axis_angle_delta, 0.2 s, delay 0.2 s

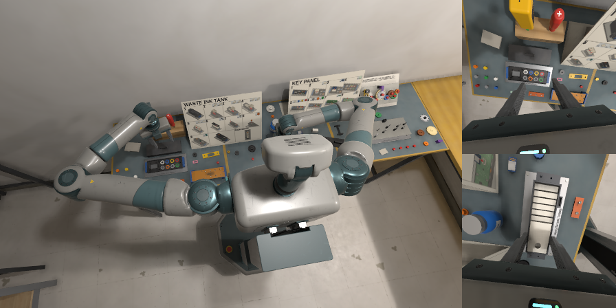R 395 -158 67, 0 0 -100, -100 0 0, 60. L 445 433 225, -1 -1 -100, 27 -96 1, 70. Base. Camera -93 177 1265, 38 -5 -92, -16 -99 -1

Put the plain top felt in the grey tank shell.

right position: 0.2 -2.1 3.7; rotation: -0.50 0.86 0.05 0.1; gripper: 6.0
left position: 5.9 12.3 -6.9; rotation: 0.01 0.00 1.00 31.0
base: 0.0 0.0 0.0
